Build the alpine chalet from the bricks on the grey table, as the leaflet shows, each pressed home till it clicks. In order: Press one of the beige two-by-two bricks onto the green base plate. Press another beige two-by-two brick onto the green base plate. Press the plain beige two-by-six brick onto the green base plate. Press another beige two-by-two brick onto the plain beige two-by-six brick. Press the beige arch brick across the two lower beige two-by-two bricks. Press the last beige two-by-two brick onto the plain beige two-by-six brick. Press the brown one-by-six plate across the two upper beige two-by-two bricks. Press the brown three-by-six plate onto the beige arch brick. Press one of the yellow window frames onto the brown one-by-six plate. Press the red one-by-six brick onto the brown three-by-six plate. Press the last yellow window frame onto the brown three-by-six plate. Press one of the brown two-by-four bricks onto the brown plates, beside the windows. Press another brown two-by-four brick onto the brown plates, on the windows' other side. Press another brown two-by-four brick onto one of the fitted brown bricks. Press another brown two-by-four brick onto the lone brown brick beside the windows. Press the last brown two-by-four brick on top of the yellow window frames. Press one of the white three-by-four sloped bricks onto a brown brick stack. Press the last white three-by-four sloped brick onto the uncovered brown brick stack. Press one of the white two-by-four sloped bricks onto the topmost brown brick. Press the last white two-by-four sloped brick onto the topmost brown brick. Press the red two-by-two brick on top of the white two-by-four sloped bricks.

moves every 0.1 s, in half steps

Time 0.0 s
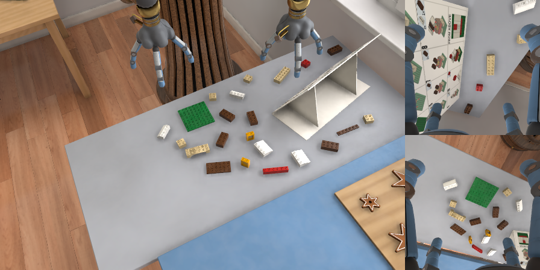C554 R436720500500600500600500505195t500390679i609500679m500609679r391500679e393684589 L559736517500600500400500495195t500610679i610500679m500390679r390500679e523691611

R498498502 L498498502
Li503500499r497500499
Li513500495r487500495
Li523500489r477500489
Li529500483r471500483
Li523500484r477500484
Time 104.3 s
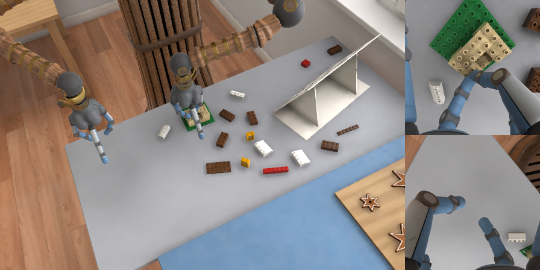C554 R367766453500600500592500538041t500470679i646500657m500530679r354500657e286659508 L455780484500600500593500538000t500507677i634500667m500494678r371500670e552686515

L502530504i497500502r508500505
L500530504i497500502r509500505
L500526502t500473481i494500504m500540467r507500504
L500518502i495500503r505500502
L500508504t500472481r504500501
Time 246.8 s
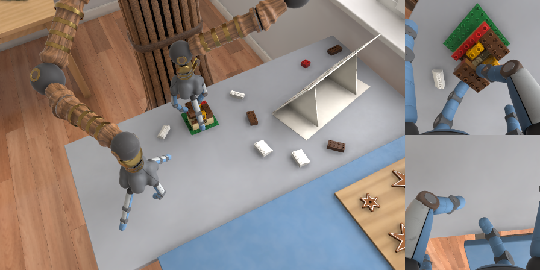C554 R423766388500600500589500454041t500469679i644500659m500530678r354500658e347693461 L458766482500600500592500540025t500522678i619500676m500477678r385500677e553658504

hold
L500510504500500498500
L498522502500498498500
L498532502
L500538502
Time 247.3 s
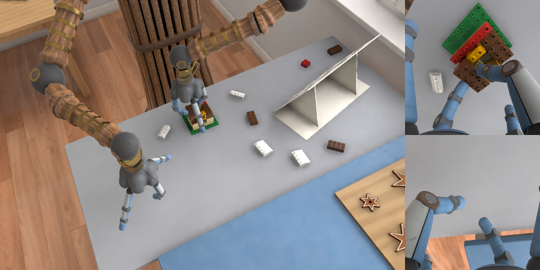C554 R422766388500600500589500454041t500469679i644500659m500530678r354500658e347693461 L458771482501600501591499541025t500522678i619500676m500477678r385500677e551661504

L502536506
L504528506
L502518506e494504498
L500510504e494502498
L500510502
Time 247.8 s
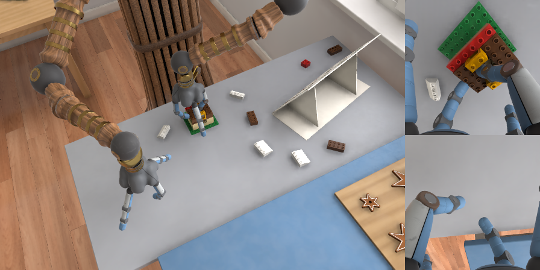C554 R422765388500600500589500454041t500469679i644500659m500530678r354500658e347693461 L458777483501600500591499541025t500522678i619500676m500477678r385500677e550664504

L500518502
L500522502
L500524504
hold
hold
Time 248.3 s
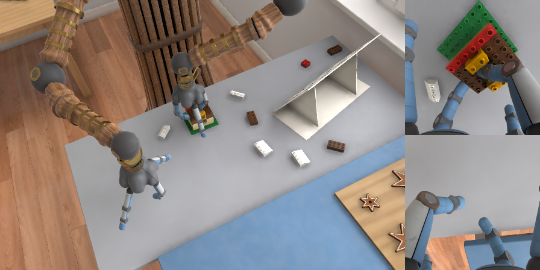C554 R422766388500600500589500454041t500469679i644500659m500530678r354500658e347693461 L458778482501600500591499541025t500522678i619500676m500478677r385500677e550666505

L502514504
L502506504
L502502504
L502498504
hold
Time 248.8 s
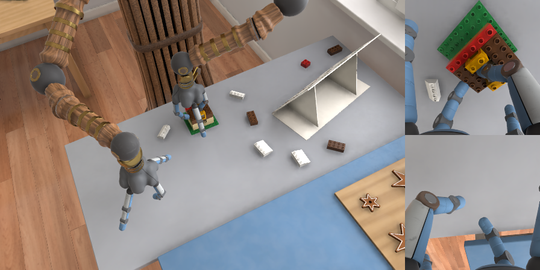C554 R422766388500600500589500454041t500469679i644500659m500530678r354500658e347693461 L458778483501600500591499541025t500522678i619500676m500478677r385500677e550666505

hold
Lt500486492m500520489
L500498502t500495498m500507497
Lt500501500m500499500
Lt500501500
Lt500501500m500498500
Lt500502500m500498500
Lt500506499i505500497m500494500r494500497
Lt500507499i515500491m500494500r483500491
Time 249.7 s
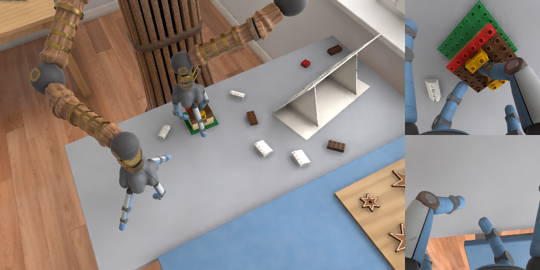C554 R422766388500600500589500454041t500469679i644500659m500530678r354500658e347693461 L458778483501600501591499541037t500529678i621500675m500472678r382500676e550666505

Lt500505500i517500490m500495501r480500488
Li516500489r481500487
Li512500491r486500489
Li505500496m500499500r490500492
L502498504i505500496r494500495
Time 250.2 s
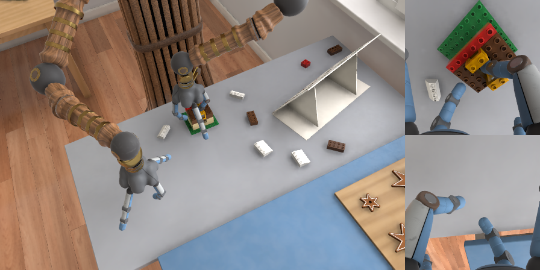C554 R422766388500600500589500454041t500469679i644500659m500530678r354500658e347693461 L458778483501600500591499541044t500532679i641500662m500469679r357500660e550666505

Li505500496
L502498502i504500496r498500499
L500496502
L500494502i504500496
L500488502i503500497
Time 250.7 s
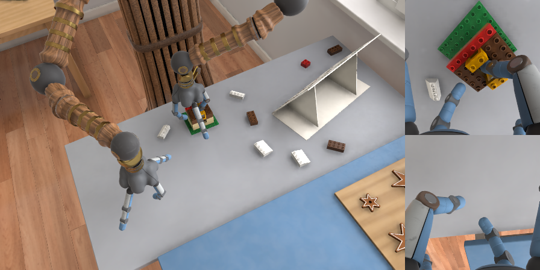C554 R422766388500600500589500454041t500469679i644500659m500530678r354500658e347693461 L458777483501600500591499541044t500532679i642500661m500468679r354500658e550665505

L502478502
L506460504e508472496
L516448504500502500500i503500497
L540454503500504500500
L566470506500506500500i503500497
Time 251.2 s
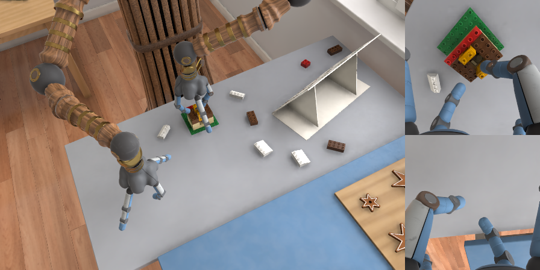C554 R422766388500600500589499454041t500469679i644500659m500530678r354500658e347693461 L464767483501600500592499539044t500532679i640500663m500468679r354500658e555658506

L592486507500508500500i503500497e571470542
L608498505500510500500i506500494e577466550
L612514505500510500500e572480556
L608526507500510500500e566488558
L604538507500510500500e556498556
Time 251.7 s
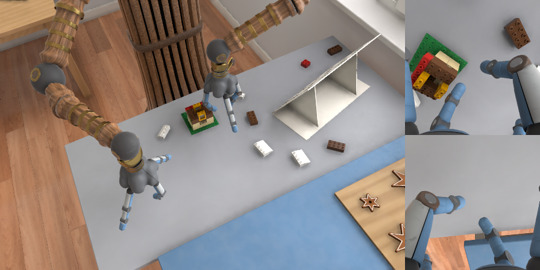C554 R423765388500600500589500454041t500469679i644500659m500530678r354500658e347693461 L492770484500600500595500530044t500532679i640500663m500468679r354500658e575651520

L604542507500510500500e549502553
L598542507500510500500e543500549
L590538505500508500500e535500543
L574532504500506500500e527502535
L558526506500506500500e519504527
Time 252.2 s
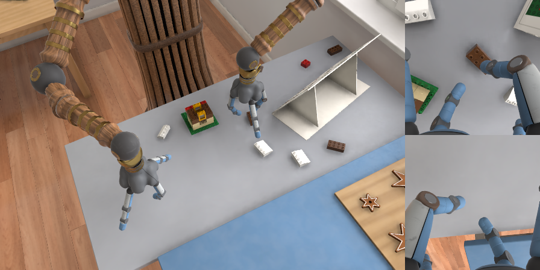C554 R423766388500600500589500454041t500469679i644500659m500530678r354500658e347693461 L516780485500600500598500522044t500532679i640500663m500468679r354500658e587651533

L540518503e510504514
L524512503
hold
L502500502
hold
hold
